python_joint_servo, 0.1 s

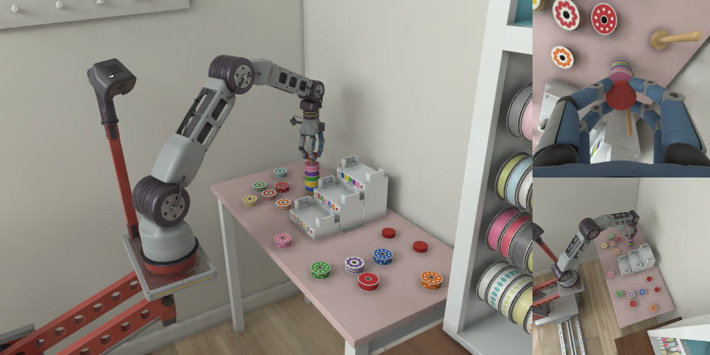R joints -18 40 76 0 64 -12, 926 198 163, 0 0 -100, 87 49 0, 21, tips 19 -18 145, 18 19 145, -18 18 145, -18 -18 145. Torso joints 366. Base. Camera 84 -1174 856, 38 81 -44, 89 -45 -6
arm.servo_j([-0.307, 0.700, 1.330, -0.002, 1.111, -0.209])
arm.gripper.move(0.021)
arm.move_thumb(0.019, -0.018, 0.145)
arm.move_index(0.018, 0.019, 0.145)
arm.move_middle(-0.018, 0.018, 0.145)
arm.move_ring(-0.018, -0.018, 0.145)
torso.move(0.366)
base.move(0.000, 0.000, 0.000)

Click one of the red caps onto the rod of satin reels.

arm.servo_j([-0.307, 0.701, 1.333, -0.002, 1.106, -0.209])
arm.gripper.move(0.006)
arm.move_thumb(0.018, 0.006, 0.133)
arm.move_index(0.022, -0.017, 0.124)
arm.move_middle(-0.014, -0.017, 0.125)
arm.move_ring(-0.014, 0.018, 0.125)
